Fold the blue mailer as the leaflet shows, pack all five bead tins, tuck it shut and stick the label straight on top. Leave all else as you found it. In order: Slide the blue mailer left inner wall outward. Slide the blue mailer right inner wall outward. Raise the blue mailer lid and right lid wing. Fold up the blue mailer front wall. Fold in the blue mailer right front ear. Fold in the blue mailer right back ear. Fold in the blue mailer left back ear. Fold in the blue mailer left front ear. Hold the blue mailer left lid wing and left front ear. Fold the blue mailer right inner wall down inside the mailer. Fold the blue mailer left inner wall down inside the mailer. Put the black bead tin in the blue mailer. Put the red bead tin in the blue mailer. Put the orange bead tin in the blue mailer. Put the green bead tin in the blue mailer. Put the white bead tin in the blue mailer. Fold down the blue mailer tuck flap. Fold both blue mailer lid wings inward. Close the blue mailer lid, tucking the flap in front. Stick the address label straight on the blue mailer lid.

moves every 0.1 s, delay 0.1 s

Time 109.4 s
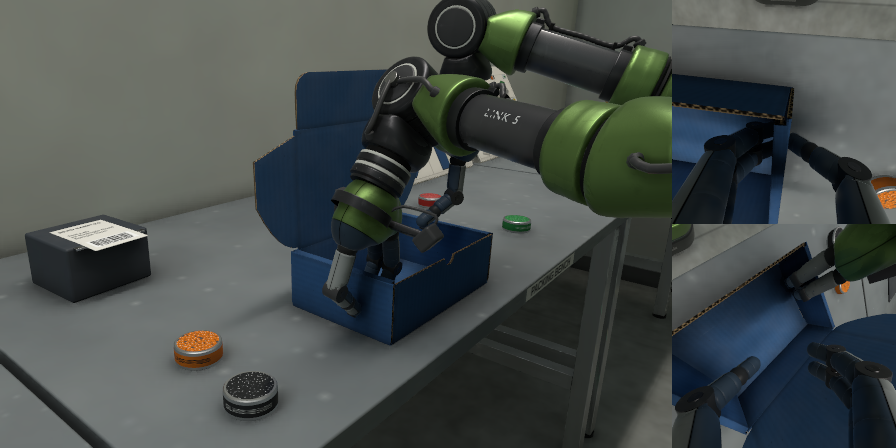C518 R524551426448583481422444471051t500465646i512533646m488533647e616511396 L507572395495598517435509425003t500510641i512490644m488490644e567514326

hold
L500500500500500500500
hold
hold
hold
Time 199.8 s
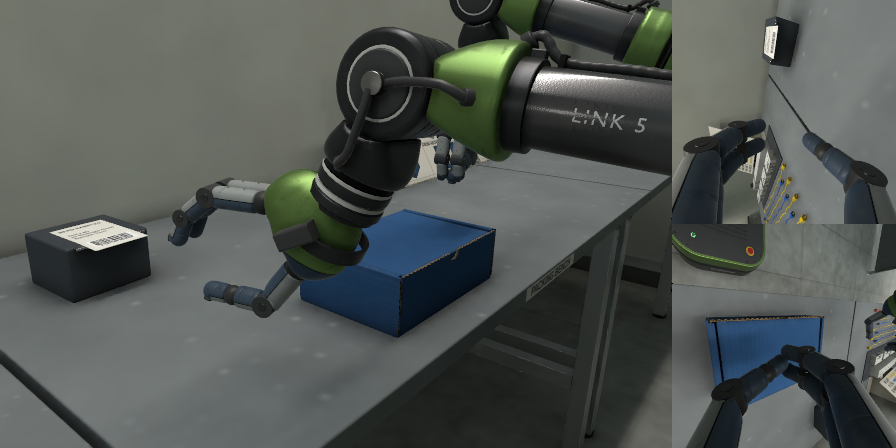C518 R540540432469583453454444431000t500496645i512506646m488504647e622500404 L471547366415540534538591485040t500529645i512472647m488472647e584507301

B542527457
B549531450
B551533448
B548531451
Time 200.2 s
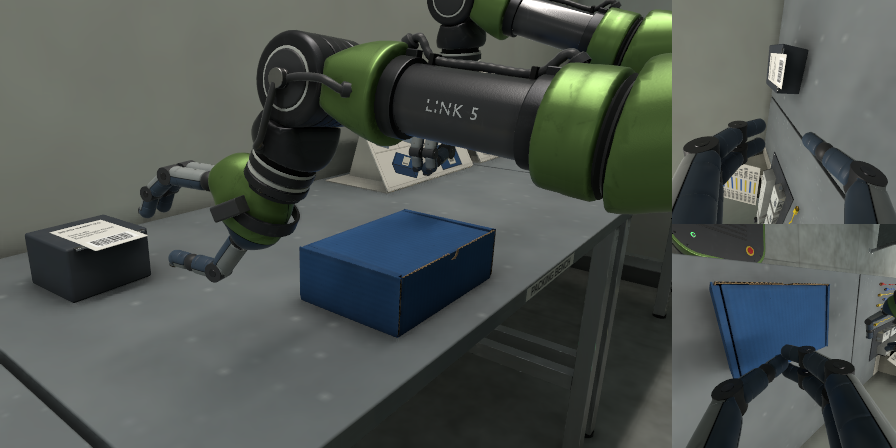C518 R532541446464583457446444437000t500496645i512506646m488504647e612500407 L455547389420541544536591481040t500529645i512472647m488472647e562507309

B540526458
B529519469
B516511483
hold
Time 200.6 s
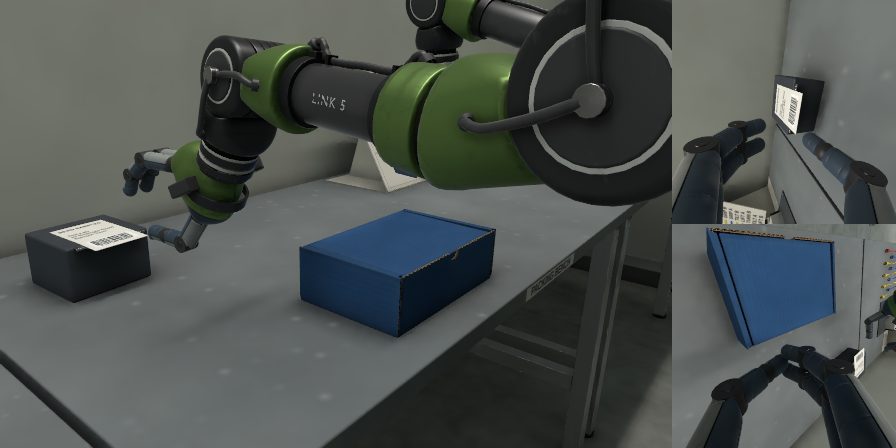C518 R526541460460583461439444443000t500496645i512506646m488504647e602500412 L444548411425541552534591477040t500529645i512472647m488472647e541507320

hold
hold
hold
hold
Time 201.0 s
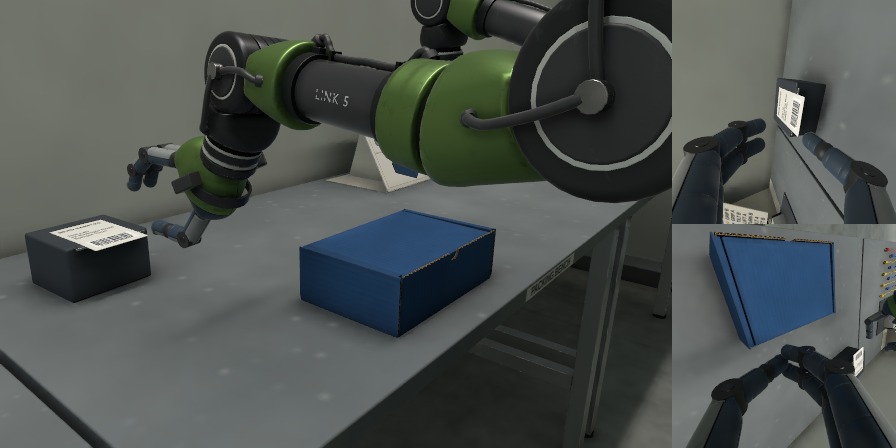C518 R528540459459583462439444443000t500496645i512506646m488504647e601500412 L446547410425540553533591477040t500529645i512472647m488472647e539507321

hold
hold
hold
hold
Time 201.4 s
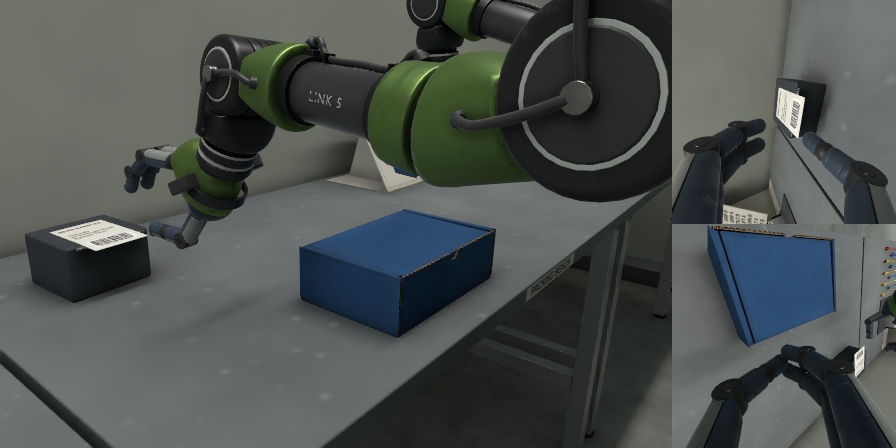C518 R526541460460583462439444444000t500496645i512506646m488504647e601500413 L444547411425541553534591477040t500529645i512472647m488472647e539507322

hold
hold
L500500500
hold
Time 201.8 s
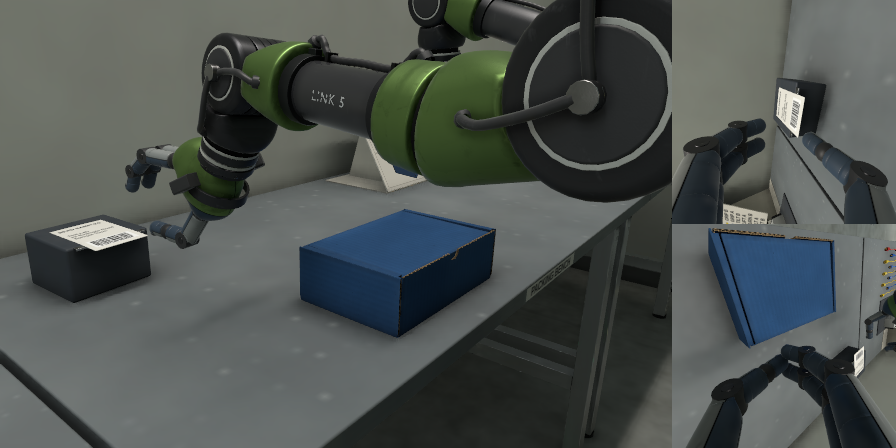C518 R527541459460583462439444444000t500496645i512506646m488504647e601500413 L445547411425541553534591477040t500529645i512472647m488472647e539507322

L501499499
hold
hold
hold
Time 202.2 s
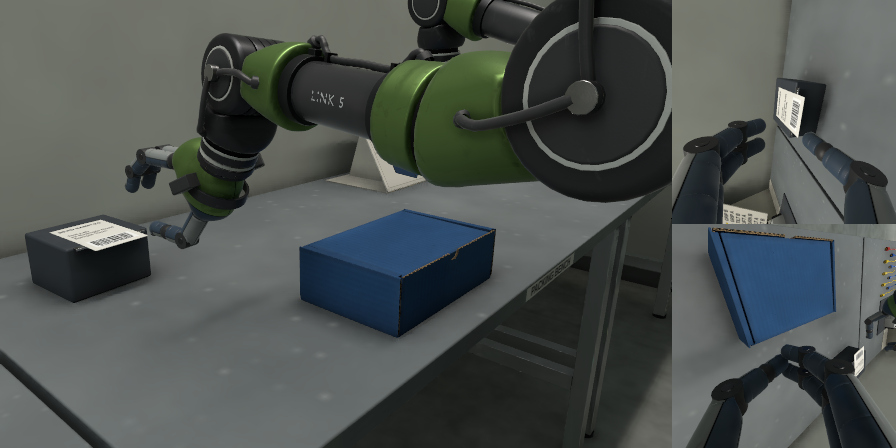C518 R527541459460583462439444444000t500496645i512506646m488504647e601500413 L445547411425541553534591477040t500529645i512472647m488472647e539507322

hold
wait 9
L496516502504501506500
L491531504508501512500
L487541506511502515500
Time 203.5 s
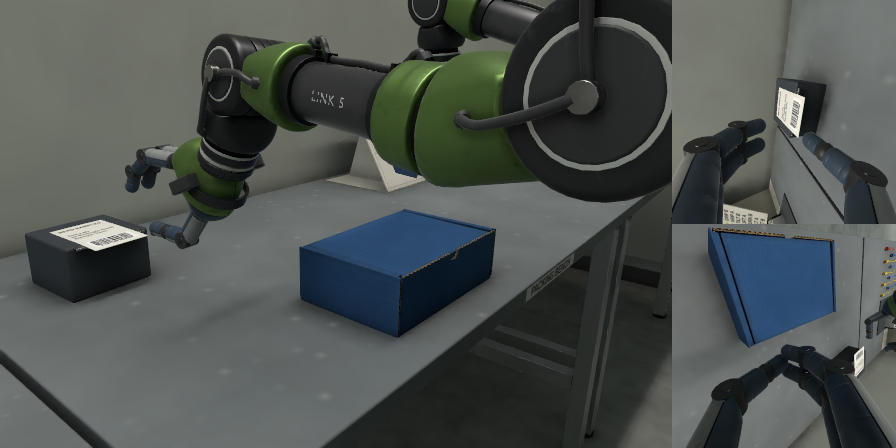C518 R527541460460583462439444444000t500496645i512506646m488504647e601500413 L444548411425539553532592478040t500529645i512472647m488472647e539507322

L484536509511502515500
L482525512508502511500
L480514514505501508500
L478506516503500505500
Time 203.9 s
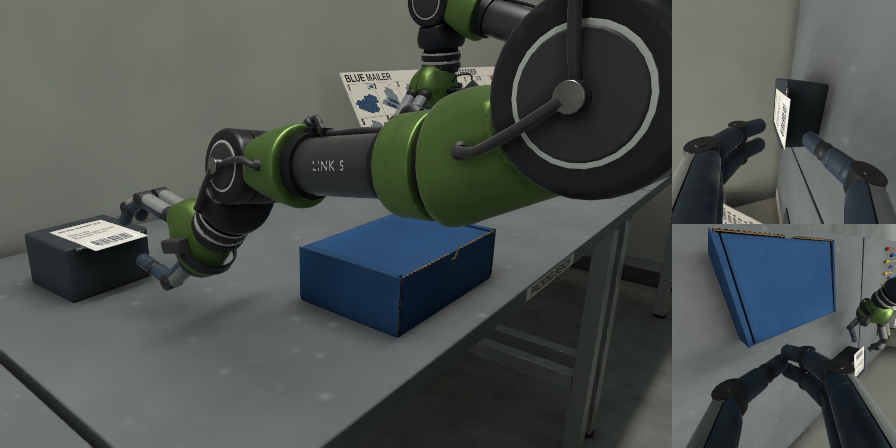C518 R527541459460583462439444444000t500496645i512506646m488504647e601500413 L439560414421520558516598488040t500529645i512472647m488472647e537507324

L479503516502500503500
L485501511
hold
hold
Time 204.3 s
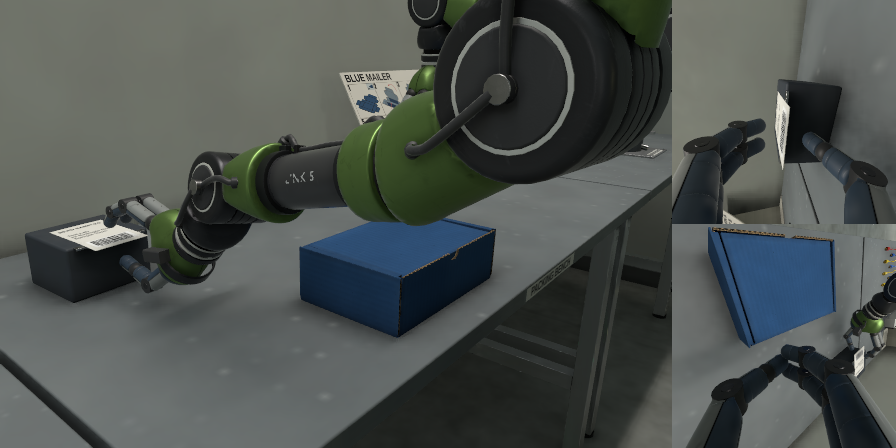C518 R527541460460583462439444444000t500496645i512506646m488504647e601500413 L432562420421514559511599491040t500529645i512472647m488472647e531506330

hold
hold
hold
hold
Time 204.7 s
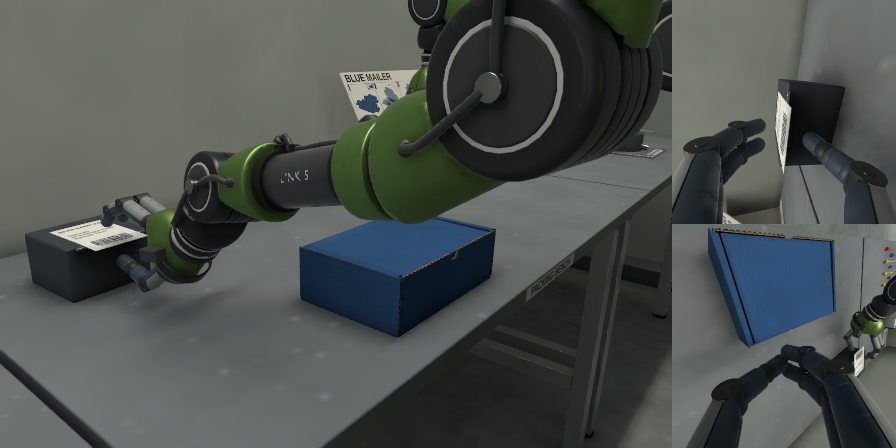C518 R527541459460583462439444444000t500496645i512506646m488504647e601500413 L431562420421515559512599491040t500529645i512472647m488472647e530506330

L501499499
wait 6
Lt500496500i500504500m500504500
Lt500495500i500505500m500505500
Lt500495500i500505500m500505500
